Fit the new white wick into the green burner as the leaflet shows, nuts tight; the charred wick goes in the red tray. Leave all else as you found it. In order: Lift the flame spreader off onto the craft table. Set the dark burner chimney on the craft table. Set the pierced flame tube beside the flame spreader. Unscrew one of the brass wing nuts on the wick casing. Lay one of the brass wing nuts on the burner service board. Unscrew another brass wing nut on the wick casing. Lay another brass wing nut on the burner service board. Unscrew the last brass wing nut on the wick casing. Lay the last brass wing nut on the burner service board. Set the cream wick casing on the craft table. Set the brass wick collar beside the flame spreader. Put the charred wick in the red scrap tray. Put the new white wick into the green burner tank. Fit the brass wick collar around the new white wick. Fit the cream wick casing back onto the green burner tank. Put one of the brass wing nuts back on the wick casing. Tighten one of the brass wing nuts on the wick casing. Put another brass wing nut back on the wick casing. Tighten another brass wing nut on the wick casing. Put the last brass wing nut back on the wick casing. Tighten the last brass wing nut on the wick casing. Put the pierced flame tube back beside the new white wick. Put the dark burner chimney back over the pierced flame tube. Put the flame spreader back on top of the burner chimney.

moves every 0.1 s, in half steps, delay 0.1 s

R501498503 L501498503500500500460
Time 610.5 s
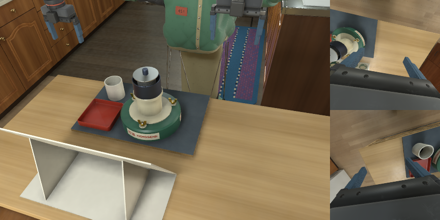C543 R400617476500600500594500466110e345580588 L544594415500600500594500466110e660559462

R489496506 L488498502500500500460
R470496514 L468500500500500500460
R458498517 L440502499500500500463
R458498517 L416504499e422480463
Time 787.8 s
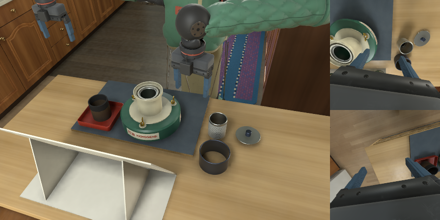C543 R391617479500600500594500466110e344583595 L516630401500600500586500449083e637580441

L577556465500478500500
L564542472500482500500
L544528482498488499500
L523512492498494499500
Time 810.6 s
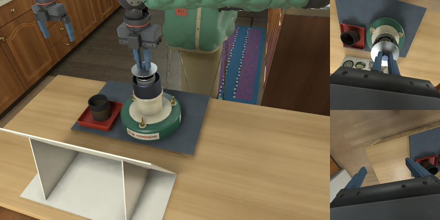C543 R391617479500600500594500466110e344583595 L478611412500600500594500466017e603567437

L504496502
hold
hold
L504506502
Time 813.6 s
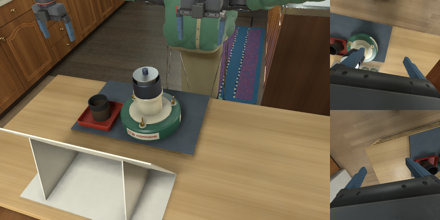C543 R391617479500600500594500466110e344583595 L522599428499600499594500466110e645566450

hold
hold
hold
hold
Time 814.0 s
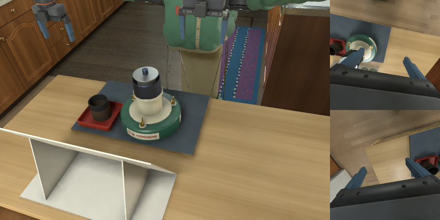C543 R391617479500600500594500466110e344583595 L523599428500600500594500466110e646566450

hold
L503498503
hold
hold
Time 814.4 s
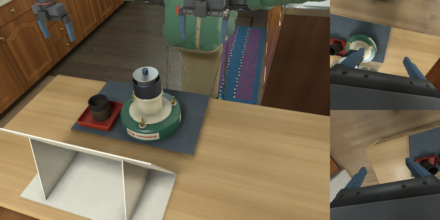C543 R391617479500600500594500466110e344583595 L523599428500600500594500466110e646566450

hold
hold
hold
hold
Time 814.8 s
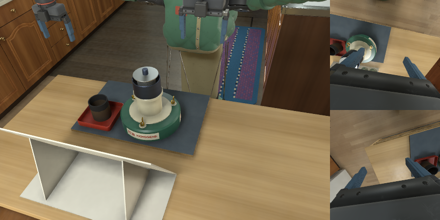C543 R391617479500600500594500466110e344583595 L523599428500600500594500466110e646566450

done
